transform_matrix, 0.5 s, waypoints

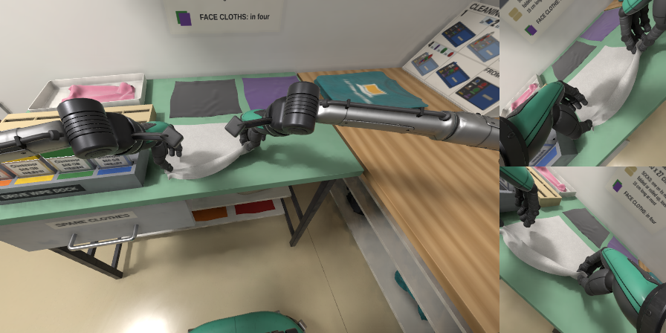R 533 -88 860, 8 8 -99, 96 25 10, 0, tips 16 47 121, 22 59 126, 4 56 124, -12 52 122, -28 54 109. L 525 102 852, 6 -7 -100, -96 26 -7, 31, tips 14 -23 124, 22 -69 127, 4 -69 125, -13 -70 123, -29 -71 110. Base. Head -10 38. Camera 173 -15 1219, 63 -14 -76, -17 -98 4
right matrix: -0.260 0.962 0.080 0.533 0.964 0.255 0.076 -0.088 0.053 0.097 -0.994 0.860; gripper: 0.000; thumb: 0.016 0.047 0.121; index: 0.022 0.059 0.126; middle: 0.004 0.056 0.124; ring: -0.012 0.052 0.122; little: -0.028 0.054 0.109
left matrix: -0.261 -0.964 0.058 0.525 -0.964 0.257 -0.065 0.102 0.048 -0.073 -0.996 0.852; gripper: 0.031; thumb: 0.014 -0.023 0.124; index: 0.022 -0.069 0.127; middle: 0.004 -0.069 0.125; ring: -0.013 -0.070 0.123; little: -0.029 -0.071 0.110
base: 0.000 0.000 0.000
head: -0.174 0.665

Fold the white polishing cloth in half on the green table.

right matrix: -0.260 0.962 0.080 0.534 0.964 0.254 0.076 -0.088 0.053 0.097 -0.994 0.859; thumb: 0.018 0.066 0.111; index: 0.020 0.041 0.119; middle: 0.005 0.049 0.121; ring: -0.012 0.053 0.122
left matrix: -0.260 -0.965 0.042 0.519 -0.964 0.257 -0.062 0.100 0.049 -0.056 -0.997 0.828; gripper: 0.042; thumb: 0.015 -0.019 0.124; index: 0.021 -0.075 0.125; middle: 0.004 -0.075 0.126; ring: -0.013 -0.075 0.122; little: -0.028 -0.078 0.109
head: -0.176 0.665
